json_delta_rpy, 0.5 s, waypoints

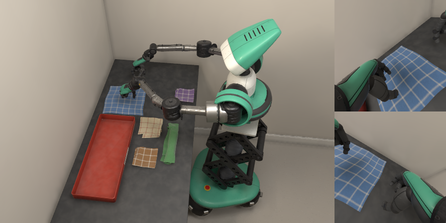R 712 -178 919, -5 16 -98, 98 21 -2, 33, tips 15 14 124, 15 80 126, 6 44 74, -10 40 66, -21 39 59. L 690 31 920, -2 -16 -99, -100 -3 2, 32, tips 14 -14 125, 15 -80 126, 6 -43 75, -10 -41 66, -22 -39 59. Base. Camera 15 1218 2229, 22 -64 -74, -94 -33 0

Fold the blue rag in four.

{"right": {"position": {"x": 24.2, "y": -5.4, "z": -1.6}, "rotation": {"roll": 0.3, "pitch": -0.3, "yaw": -5.5}, "thumb": {"thumb_x": 0.2, "thumb_y": 0.7, "thumb_z": 0.0}, "index": {"index_x": 0.0, "index_y": -0.7, "index_z": 0.0}, "middle": {"middle_x": -0.1, "middle_y": 1.2, "middle_z": -1.4}, "ring": {"ring_x": -0.2, "ring_y": 0.2, "ring_z": -1.1}, "little": {"little_x": -0.1, "little_y": 0.4, "little_z": -0.3}}, "left": {"position": {"x": 14.7, "y": 4.1, "z": -1.2}, "rotation": {"roll": -0.3, "pitch": -0.4, "yaw": 4.5}, "thumb": {"thumb_x": 0.1, "thumb_y": 0.0, "thumb_z": 0.0}, "index": {"index_x": 0.0, "index_y": -0.1, "index_z": 0.0}, "middle": {"middle_x": 0.0, "middle_y": 0.0, "middle_z": 0.1}, "ring": {"ring_x": 0.1, "ring_y": 0.4, "ring_z": -0.5}, "little": {"little_x": 0.3, "little_y": -0.1, "little_z": -0.6}}, "base": {"forward": 0.0, "left": -0.1, "turn_left": 0.0}}
